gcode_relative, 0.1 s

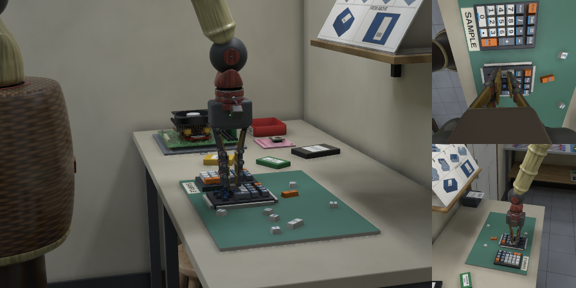R 545 -53 55, 0 0 -100, 100 -5 0, 15. Base. Camera 131 -1502 483, 25 94 -23, 96 -26 -3

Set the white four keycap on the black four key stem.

G91 G1 X0.0 Y0.0 Z0.0 A0.0 B0.0 C0.5 S20.8
